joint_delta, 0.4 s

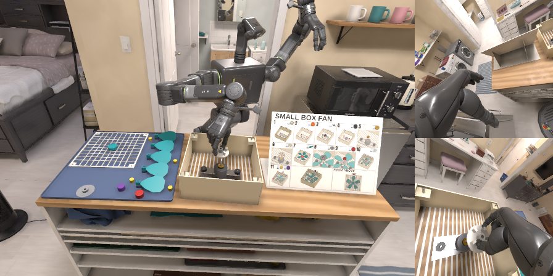R joints 103 53 -87 99 61 -109 99, 520 -350 138, -1 -1 -100, 47 -88 0, 19, tips 15 25 124, 16 72 125, 6 45 62, -10 42 56, -22 42 51. L joints 17 136 47 105 133 -92 43, 262 240 442, 0 0 -100, -100 0 0, 96, tips 15 12 123, 21 -106 124, 4 -106 125, -13 -107 122, -28 -104 102. Torso joints 272. Base. Camera 1128 -680 640, -76 35 -55, 40 92 3

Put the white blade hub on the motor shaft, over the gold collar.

R508497462505508526524485t502515496i501486497m500500500r500500501l500500500 L500500500499500500500500 B500500500
